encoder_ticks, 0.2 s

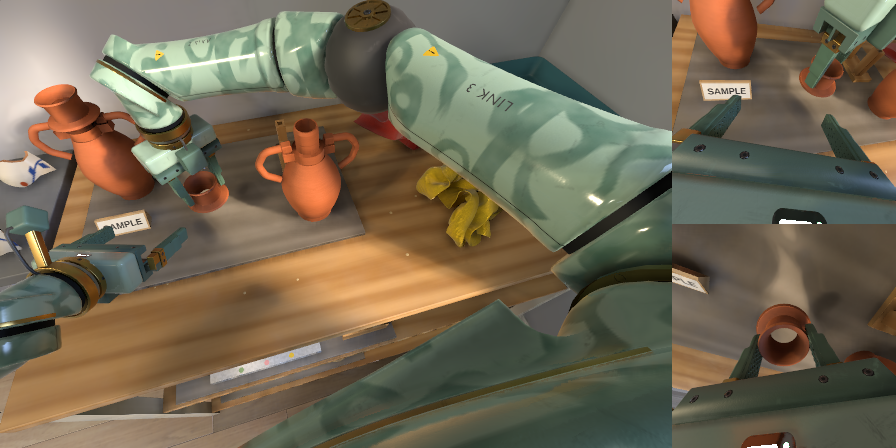R joints 101 -4 -104 54 -109 94 7, 576 33 86, 1 0 -100, 38 -93 0, 56. L joints 58 56 -72 131 32 -63 -104, 508 139 98, 74 -39 -54, -46 -89 0, 110. Torso joints 269. Base. Camera 158 -31 490, 49 -25 -84, -45 -89 0
3202,2000,862,2661,803,3119,2126,56,2706,2684,1228,3544,2407,1333,867,110,269,0,0,2048

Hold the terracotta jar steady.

3267,2083,869,2768,824,3153,2063,46,2699,2596,1201,3534,2380,1319,847,110,269,0,0,2048
